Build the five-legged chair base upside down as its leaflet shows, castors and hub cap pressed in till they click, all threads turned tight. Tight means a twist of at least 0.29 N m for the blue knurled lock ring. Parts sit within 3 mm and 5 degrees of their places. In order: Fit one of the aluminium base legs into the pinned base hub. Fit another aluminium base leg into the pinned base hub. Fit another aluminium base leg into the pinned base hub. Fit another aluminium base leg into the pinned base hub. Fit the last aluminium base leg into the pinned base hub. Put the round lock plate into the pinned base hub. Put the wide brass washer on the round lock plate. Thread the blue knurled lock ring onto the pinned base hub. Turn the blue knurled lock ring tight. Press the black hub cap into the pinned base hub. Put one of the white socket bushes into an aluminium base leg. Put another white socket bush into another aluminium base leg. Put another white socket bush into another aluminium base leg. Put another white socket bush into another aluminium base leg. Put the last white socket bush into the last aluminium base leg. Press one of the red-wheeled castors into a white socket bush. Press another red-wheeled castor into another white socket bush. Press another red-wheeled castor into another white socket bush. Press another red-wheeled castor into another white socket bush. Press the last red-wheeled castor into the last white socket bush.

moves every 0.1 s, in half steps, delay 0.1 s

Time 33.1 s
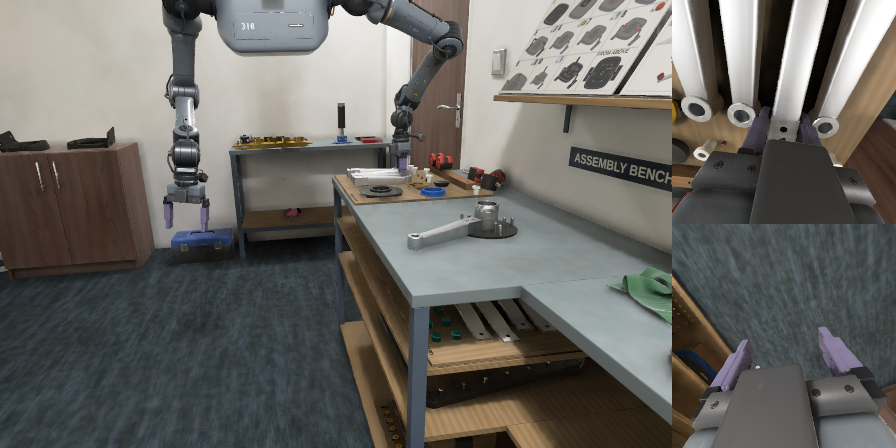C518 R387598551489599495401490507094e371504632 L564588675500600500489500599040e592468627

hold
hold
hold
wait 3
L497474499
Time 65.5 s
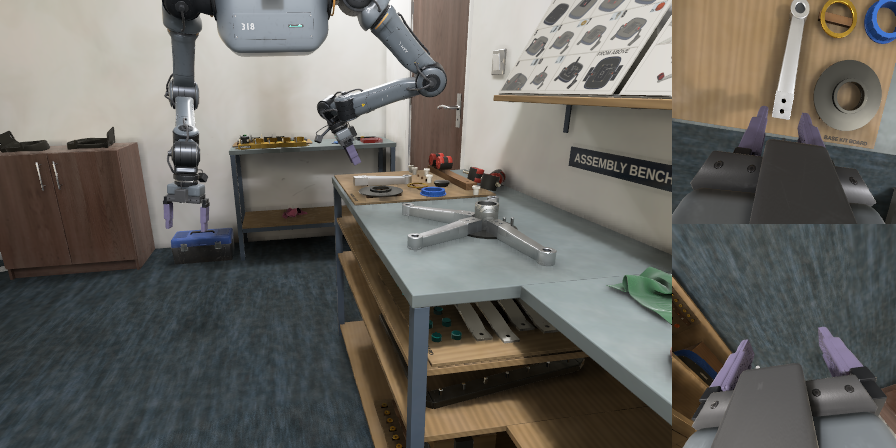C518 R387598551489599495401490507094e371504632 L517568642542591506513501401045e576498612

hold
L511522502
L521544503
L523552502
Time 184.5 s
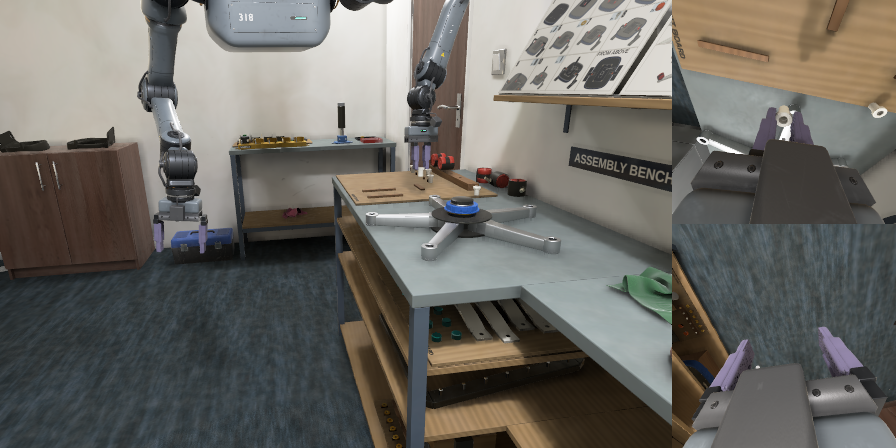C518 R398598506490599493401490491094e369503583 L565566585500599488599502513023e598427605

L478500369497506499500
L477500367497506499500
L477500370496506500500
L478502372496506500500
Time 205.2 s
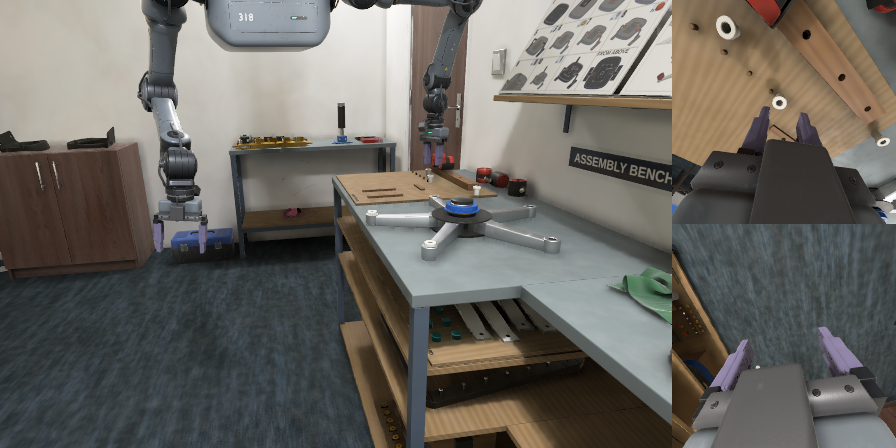C518 R398598506490599493401490491094e369503583 L589573649500600500561501421040e597441607

L512508616500520500500
L507506590502516499500e467568538
L504506562501512497500e470550531
L503506527
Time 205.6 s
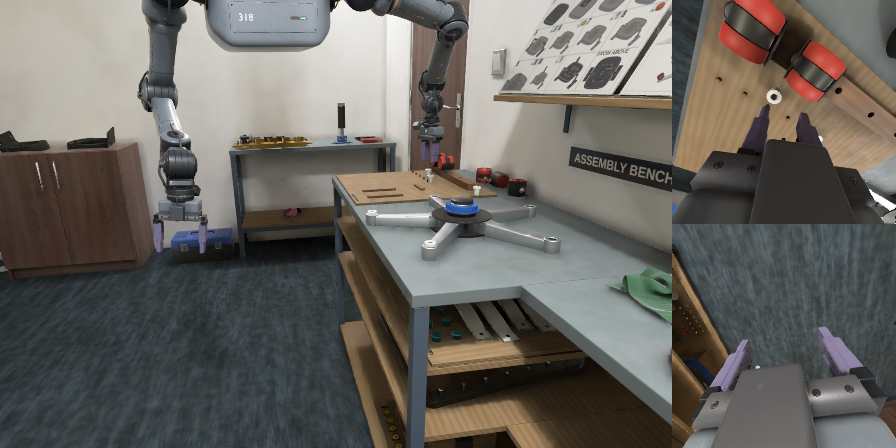C518 R398598506490599493401490491094e369503583 L592574675499600500548501412040e590458616

L499500510
hold
L503500501500500500500
hold
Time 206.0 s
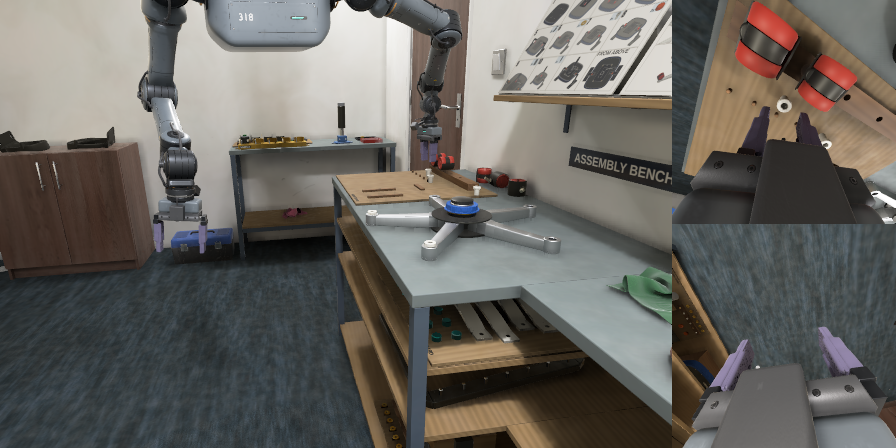C518 R398598506490599493401490491094e369503583 L592575678500600500546500411040e588461619

hold
L500526500
L500550500
L497548499
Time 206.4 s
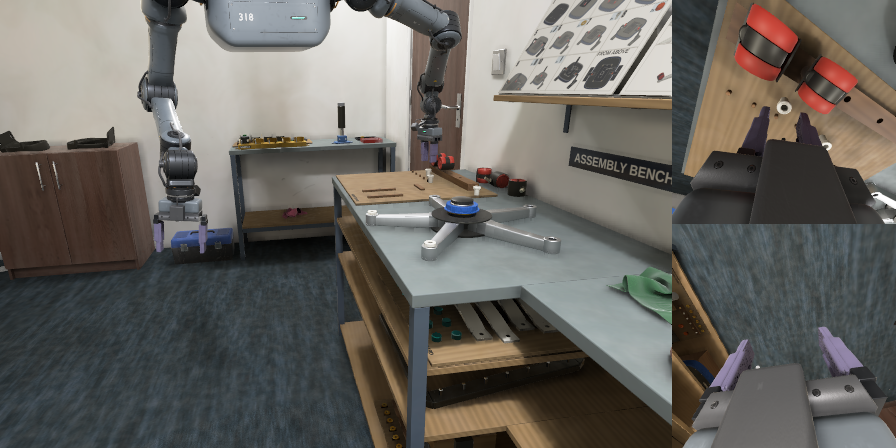C518 R398598506490599493401490491094e369503583 L592577678500600500546500411040e587463620

L500530500
L502514499
hold
hold
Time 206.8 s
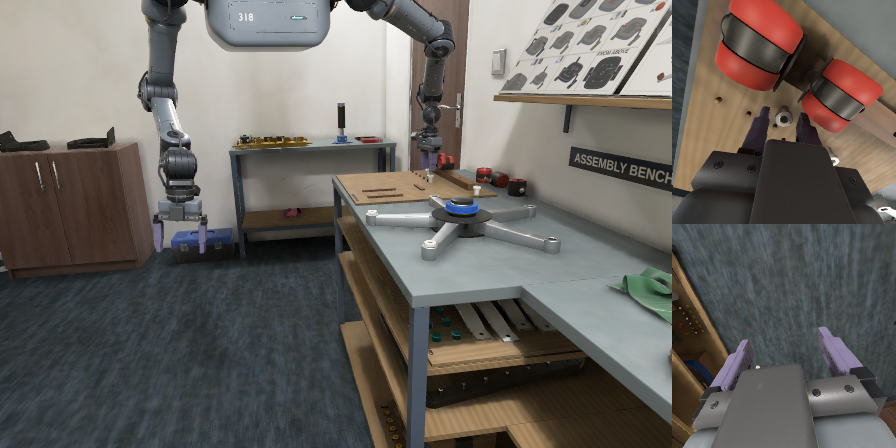C518 R398598506490599493401490491094e369503583 L592584678500600500546500411040e584468621

L500500500500500500460
hold
hold
hold
hold
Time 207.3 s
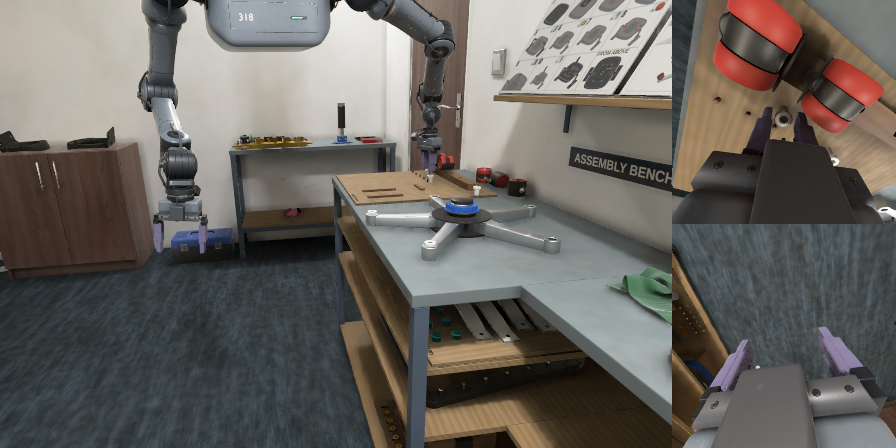C518 R398598506490599493401490491094e369503583 L592584678500600500546500411026e584468621

hold
hold
hold
L500472500
L500446500
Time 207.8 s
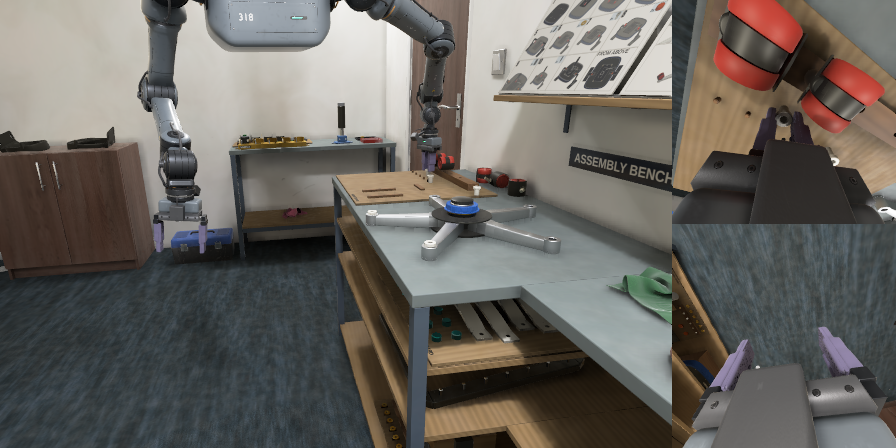C518 R398598506490599493401490491094e369503583 L592584678500600500546500411023e584468621

L503432501
L501428497500498500500
L496426474503490501500
L490434447504482500500
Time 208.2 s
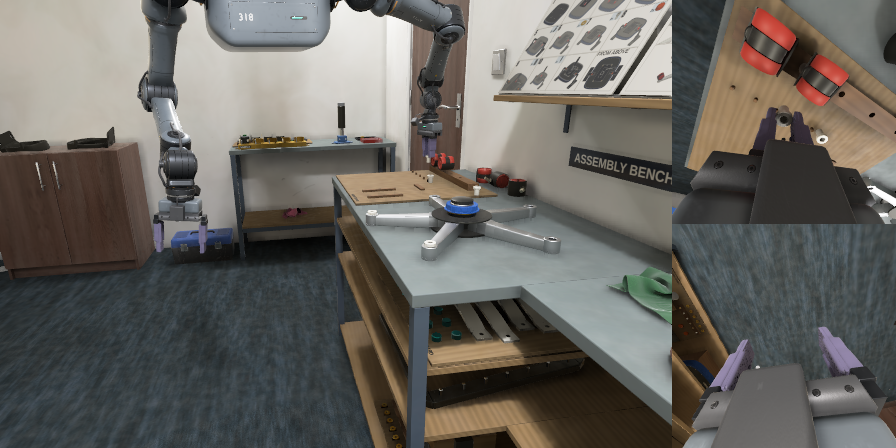C518 R398598506490599493401490491094e369503583 L592568677501600501548500412023e590458618

L484456411506470498500
L476480385507460500500
L472492371509458499500
L474496370509460499500
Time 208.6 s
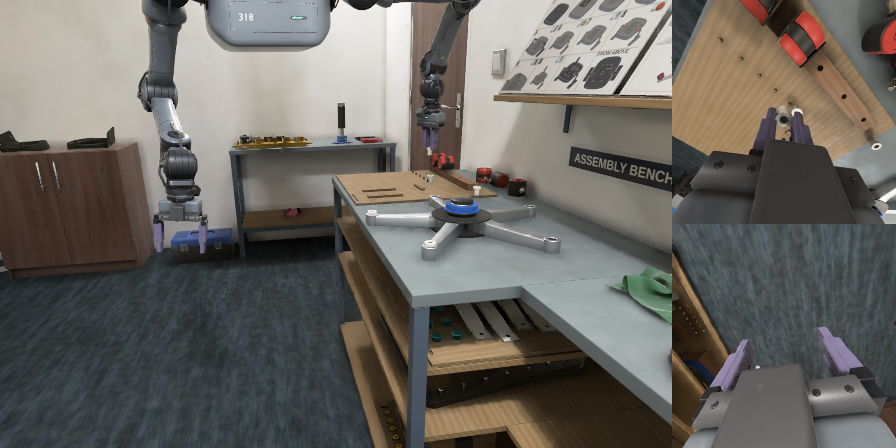C518 R398598506490599493401490491094e369503583 L588560656501600506568504427023e598435607

L473498372508460497500
L473500372510460496500
L473504372510460496500
L474508374508460495500
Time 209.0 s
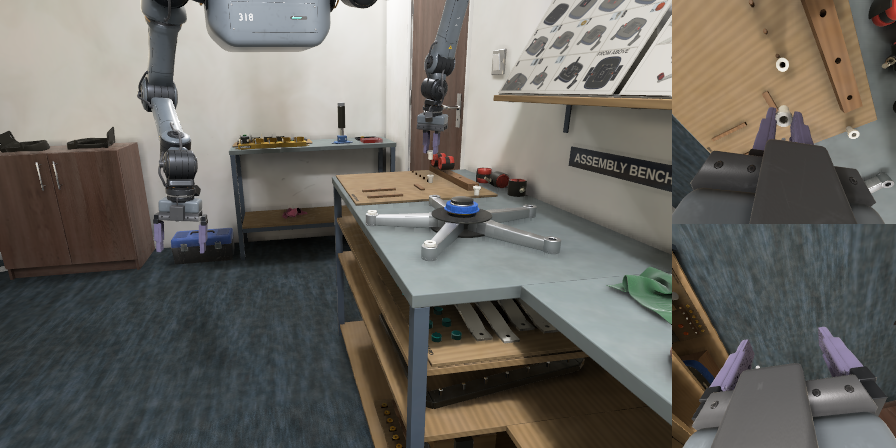C518 R398598506490599493401490491094e369503583 L582560627501599514587506451023e598419601

L475520378510462494500
L476534380510464494500
L479544388507464493500
L482552400507468493500
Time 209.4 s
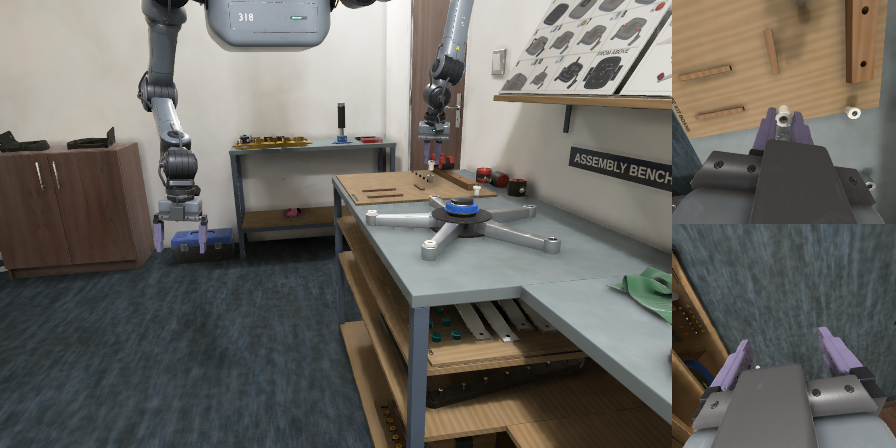C518 R398598506490599493401490491094e369503583 L577565600501598520598503479023e598423601

L484546427507476493500
L489534453504484495500
L496520479
L500506496502498499500
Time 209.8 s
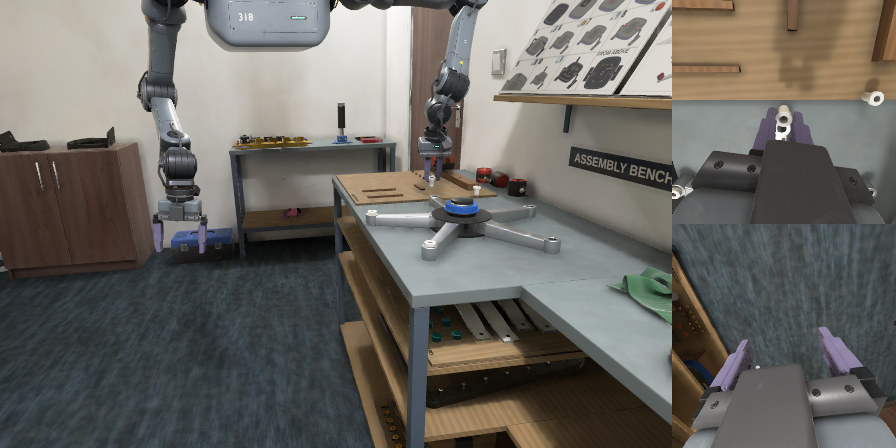C518 R398598506490599493401490491094e369503583 L574574585501597524600500495023e599442601

hold
hold
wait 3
L499500503
hold
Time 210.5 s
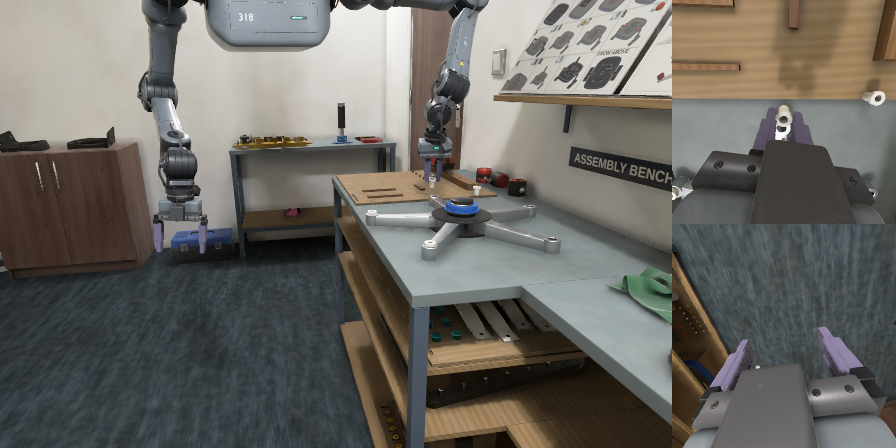C518 R398598506490599493401490491094e369503583 L574574585502597524600499495023e599444600

hold
hold
L502506480
L502510458
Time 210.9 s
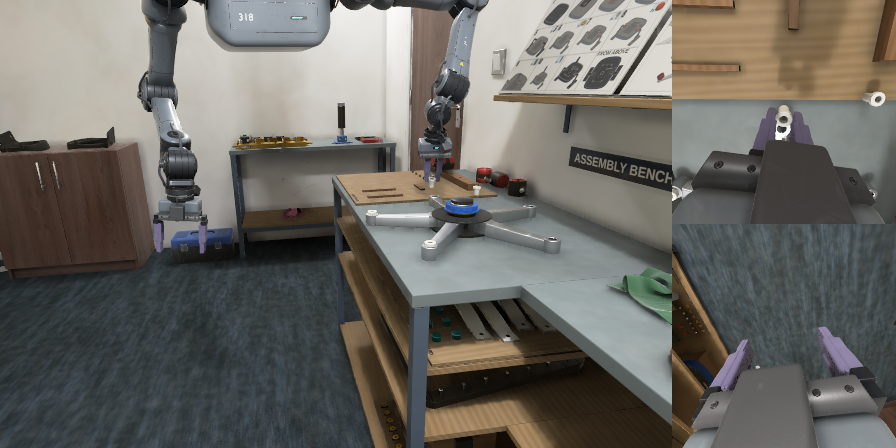C518 R398598506490599493401490491094e369503583 L574574585502597525600500495023e599444600

L502510451
L502510458
L502510477
L500512493
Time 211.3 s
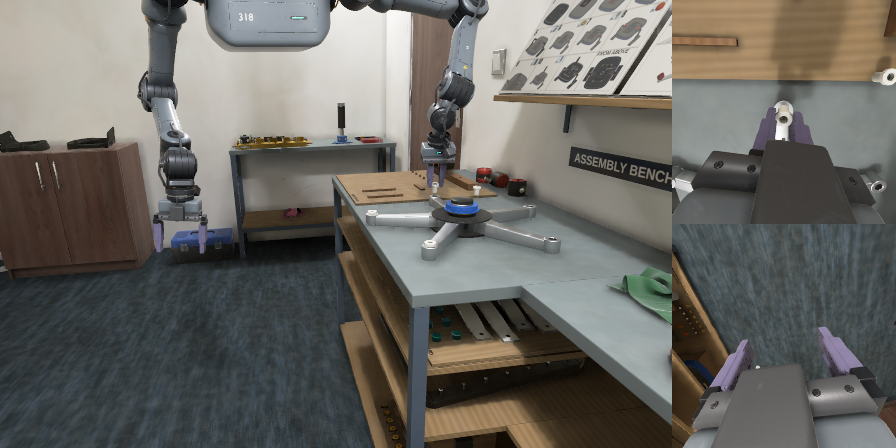C518 R398598506490599493401490491094e369503583 L575577575501597524600500495023e599450599

L500512500
L501512502
L500508500
hold
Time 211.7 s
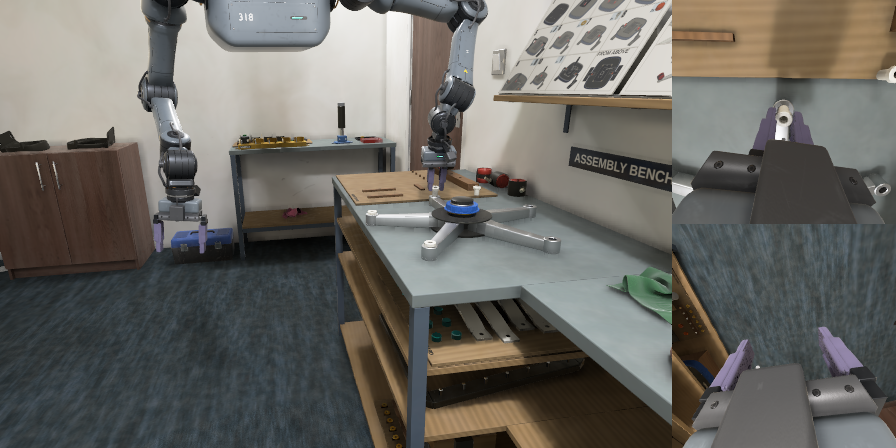C518 R398598506490599493401490491094e369503583 L575579575502597524600499495023e598453598

L498502497
L500502496
L501502497496500500500
L500504500489500502500
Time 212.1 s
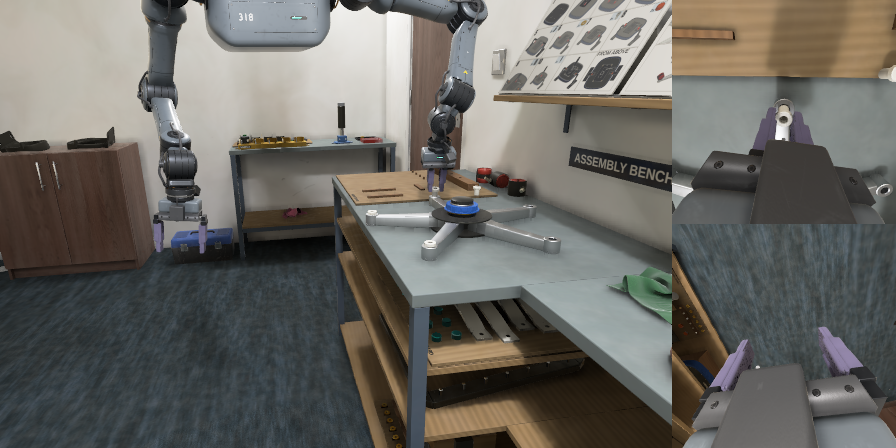C518 R398598506490599493401490491094e369503583 L575580575502597524600500495023e598454598

L499504503479500501500
L499504506474500500500
L500504507474500500500
L500504507478496502500
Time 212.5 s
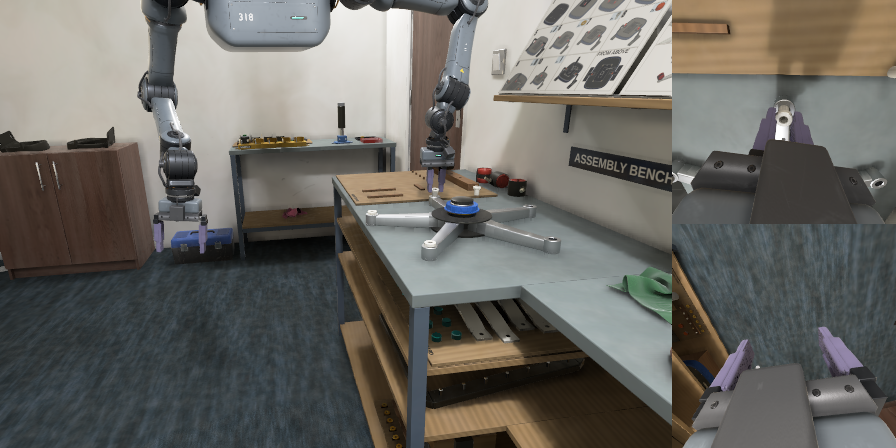C518 R398598506490599493401490491094e369503583 L575581575501600508600499495023e599447600

L500506504487476501500
L499510503496454500500
L499512503500444500500
L498512501500442500500
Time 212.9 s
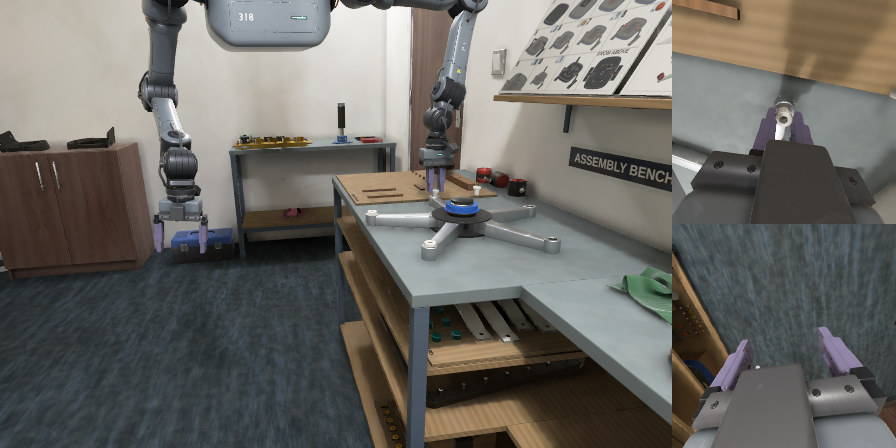C518 R398598506490599493401490491094e369503583 L575581576500600500598500518023e599444601

L498514501502442499500
L497516502503442501500
L497520502501442502500
L497522502500442500500
